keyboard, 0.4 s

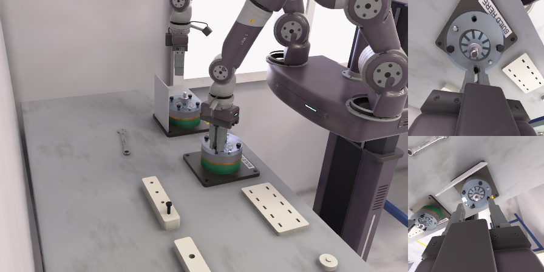R -57 474 1345, 0 100 0, -8 0 100, 56. L 69 577 1025, 0 100 0, 84 0 -55, 12. Base. Camera 1527, 3 47 88, 100 -6 0

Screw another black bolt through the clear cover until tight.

L> e40 x12
